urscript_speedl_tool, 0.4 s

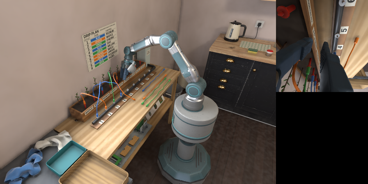R -132 864 1363, -23 94 -25, 63 -5 -77, 24. Base. Camera 1001, -1 60 80, 100 1 0

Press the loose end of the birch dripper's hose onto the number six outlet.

speedl(in_tool([0.021, 0.169, 0.055, 0.10, 0.61, 0.26]), a=5)
rq_move(187)
set_base([0.000, 0.000, 0.000])
